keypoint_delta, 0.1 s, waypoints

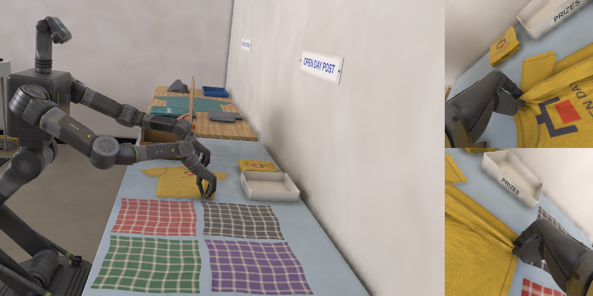R -6 658 1570, 2 100 0, 99 -2 10, 0, tips 15 36 125, 21 51 126, 3 50 125, -12 47 122, -28 49 109. L -38 658 1899, 2 100 0, -98 2 -20, 0, tips 15 -35 125, 21 -49 125, 5 -50 126, -12 -47 122, -27 -49 109. Base. Camera 674, 3 28 96, 100 -10 0

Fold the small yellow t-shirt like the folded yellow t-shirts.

R501484498498500500498500500t506542477i498476488m502488493r500500500l500501500 L502484500495500500495500500t506459477i498523488m500513493r500500500l500500500 B500501500
